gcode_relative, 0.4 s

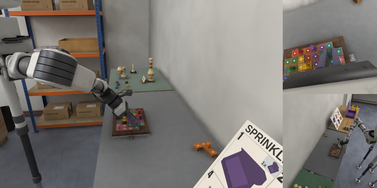R 693 10 50, 65 -4 -76, -6 -100 0, 15. Base. Camera 593 -802 507, 15 92 -36, 99 -16 -1

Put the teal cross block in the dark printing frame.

G91 G1 X0.1 Y0.1 Z-3.4 A0.0 B0.0 C0.0 S0.0
